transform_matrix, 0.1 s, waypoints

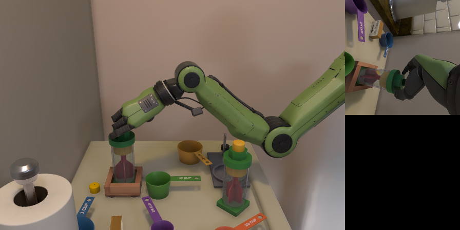R 717 -126 182, 59 -45 -67, 61 79 0, 34, tips 14 13 124, 15 81 126, 6 44 74, -10 40 66. Base. Camera 605 606 553, -2 -91 -41, -100 2 0
matrix: -0.532 0.611 0.586 0.717 0.409 0.792 -0.454 -0.126 -0.742 -0.002 -0.671 0.182; gripper: 0.034; thumb: 0.014 0.013 0.124; index: 0.015 0.081 0.126; middle: 0.006 0.044 0.074; ring: -0.010 0.040 0.066
base: 0.000 0.000 0.000

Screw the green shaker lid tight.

matrix: -0.536 0.613 0.580 0.716 0.414 0.790 -0.452 -0.126 -0.736 -0.002 -0.677 0.182; gripper: 0.031; thumb: 0.015 0.018 0.125; index: 0.015 0.077 0.126; middle: 0.006 0.043 0.074; ring: -0.010 0.040 0.065
